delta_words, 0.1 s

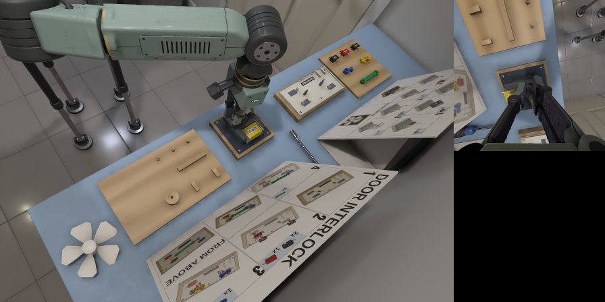R 110 554 356, 0 100 0, -41 0 91, 12. Camera 642, 14 90 42, 99 -16 0

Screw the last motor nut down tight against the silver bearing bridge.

R up 4 tipaway 0
